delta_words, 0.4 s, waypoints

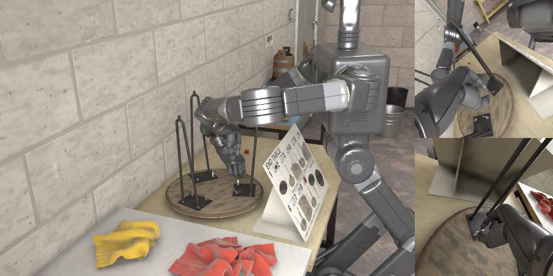R 89 750 1471, 11 99 9, 61 0 -79, 1, tips 16 34 123, 17 56 124, 6 44 73, -10 40 65, -21 39 58. L 70 584 1313, 11 99 2, -47 7 -88, 7, tips 15 -31 124, 16 -63 125, 6 -43 74, -10 -40 66, -21 -40 60. Base. Camera 818, -2 37 93, 100 4 0

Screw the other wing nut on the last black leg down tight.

R down 3 tipaway 0 open 7t500497501i499507502m500500501r500500501l500500501 L away 1 tipaway 1 close 1t500500500i500500500m500500500r500500500l499500499 B500500500
